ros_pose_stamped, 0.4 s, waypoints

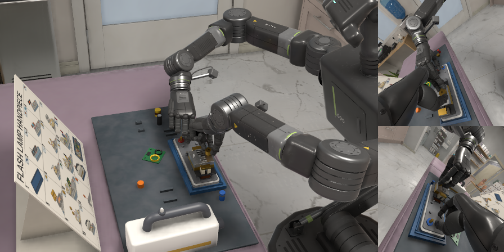R 524 -206 54, 7 26 -96, 21 94 27, 3, tips 15 34 124, 16 60 125, 7 43 74, -10 40 66, -21 39 59. L 502 -86 101, 0 0 -100, -12 99 0, 11, tips 17 -33 123, 24 -58 125, 5 -61 124, -10 -40 61, -21 -39 55. Camera 922 867 950, -28 -75 -60, -94 33 3
right_pose: {position: {x: 0.5238, y: -0.2060, z: 0.0538}, orientation: {x: 0.108, y: 0.985, z: 0.133, w: 0.020}}
right_gripper: {position: 0.0027}
right_thumb: {thumb_x: 0.0150, thumb_y: 0.0340, thumb_z: 0.1242}
right_index: {index_x: 0.0158, index_y: 0.0600, index_z: 0.1252}
right_middle: {middle_x: 0.0065, middle_y: 0.0435, middle_z: 0.0740}
right_ring: {ring_x: -0.0098, ring_y: 0.0402, ring_z: 0.0658}
right_little: {little_x: -0.0213, little_y: 0.0391, little_z: 0.0592}
left_pose: {position: {x: 0.5020, y: -0.0863, z: 0.1008}, orientation: {x: -0.061, y: 0.998, z: 0.000, w: 0.001}}
left_gripper: {position: 0.0114}
left_thumb: {thumb_x: 0.0173, thumb_y: -0.0332, thumb_z: 0.1232}
left_index: {index_x: 0.0239, index_y: -0.0583, index_z: 0.1245}
left_middle: {middle_x: 0.0052, middle_y: -0.0609, middle_z: 0.1242}
left_ring: {ring_x: -0.0096, ring_y: -0.0403, ring_z: 0.0611}
left_little: {little_x: -0.0209, little_y: -0.0394, little_z: 0.0552}

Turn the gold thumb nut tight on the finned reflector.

right_pose: {position: {x: 0.5227, y: -0.2065, z: 0.0429}, orientation: {x: 0.107, y: 0.985, z: 0.133, w: 0.017}}
right_gripper: {position: 0.0182}
right_thumb: {thumb_x: 0.0148, thumb_y: 0.0192, thumb_z: 0.1269}
right_index: {index_x: 0.0157, index_y: 0.0604, index_z: 0.1252}
right_middle: {middle_x: 0.0065, middle_y: 0.0434, middle_z: 0.0740}
right_ring: {ring_x: -0.0099, ring_y: 0.0410, ring_z: 0.0653}
right_little: {little_x: -0.0215, little_y: 0.0387, little_z: 0.0595}
left_pose: {position: {x: 0.5035, y: -0.0869, z: 0.1006}, orientation: {x: 0.103, y: 0.995, z: -0.002, w: 0.000}}
left_gripper: {position: 0.0000}
left_thumb: {thumb_x: 0.0169, thumb_y: -0.0577, thumb_z: 0.1133}
left_index: {index_x: 0.0214, index_y: -0.0468, index_z: 0.1206}
left_middle: {middle_x: 0.0054, middle_y: -0.0494, middle_z: 0.1192}
left_ring: {ring_x: -0.0096, ring_y: -0.0408, ring_z: 0.0576}
left_little: {little_x: -0.0211, little_y: -0.0404, little_z: 0.0526}
